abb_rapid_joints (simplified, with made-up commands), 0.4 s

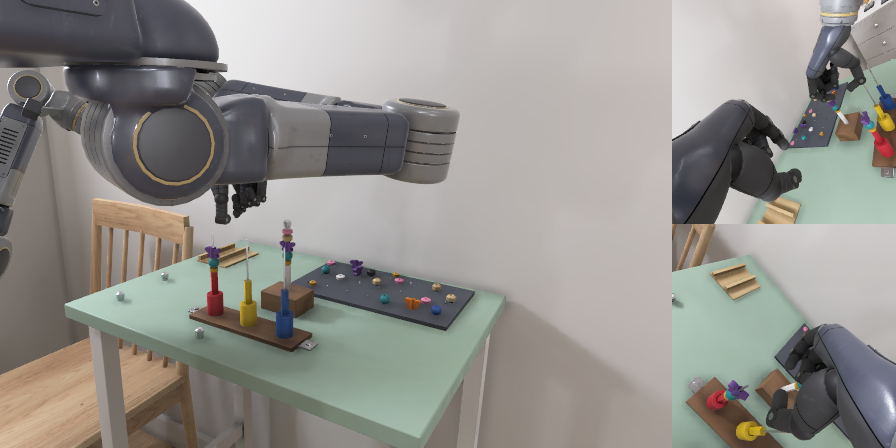R joints 24 89 -82 120 55 -90 77, 405 -8 173, 2 0 -100, 96 28 2, 14, tips 17 26 107, 17 67 108, 7 44 74, -10 40 65, -21 39 59. L joints 57 40 -28 121 86 -98 -23, 399 185 241, 25 -36 -90, -51 74 -44, 14, tips 15 -27 125, 15 -68 126, 6 -44 74, -10 -40 66, -22 -39 60. Torso joints 529. Base. Camera -215 -558 391, 84 47 -26, 49 -87 2
T_ROB_R: MoveAbsJ [24.0,88.8,-81.9,120.1,55.4,-89.9,77.2], v10, fine, tool0;
T_ROB_R: g_MoveTo 14.1;
T_ROB_R: Set_thumb [17.0,26.5,106.5];
T_ROB_R: Set_index [17.3,67.4,108.0];
T_ROB_R: Set_middle [6.5,43.8,74.2];
T_ROB_R: Set_ring [-9.8,40.3,65.3];
T_ROB_R: Set_little [-21.2,38.8,59.4];
T_ROB_L: MoveAbsJ [57.3,39.9,-28.4,120.9,86.2,-98.4,-23.3], v10, fine, tool0;
T_ROB_L: g_MoveTo 14.0;
T_ROB_L: Set_thumb [15.2,-26.6,124.7];
T_ROB_L: Set_index [15.1,-67.7,125.5];
T_ROB_L: Set_middle [6.2,-43.6,73.7];
T_ROB_L: Set_ring [-9.8,-40.1,66.2];
T_ROB_L: Set_little [-21.6,-39.0,59.7];
Set_torso [528.7];
Set_base [0.0,0.0,0.0];

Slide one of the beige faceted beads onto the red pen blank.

T_ROB_R: MoveAbsJ [41.0,86.9,-78.7,111.0,60.9,-77.4,51.8], v300, fine, tool0;
T_ROB_R: g_MoveTo 14.6;
T_ROB_R: Set_thumb [17.0,26.0,107.2];
T_ROB_R: Set_index [17.4,66.8,107.9];
T_ROB_R: Set_middle [6.5,44.0,73.6];
T_ROB_R: Set_ring [-9.8,40.4,65.8];
T_ROB_R: Set_little [-21.0,38.9,58.7];
T_ROB_L: MoveAbsJ [57.3,39.8,-28.4,120.8,86.2,-98.4,-23.4], v10, fine, tool0;
T_ROB_L: g_MoveTo 13.9;
T_ROB_L: Set_thumb [15.4,-26.6,124.7];
T_ROB_L: Set_index [14.9,-67.3,125.4];
T_ROB_L: Set_middle [6.1,-43.0,73.8];
T_ROB_L: Set_ring [-9.8,-39.9,65.9];
T_ROB_L: Set_little [-21.5,-39.0,59.8];
Set_torso [530.2];
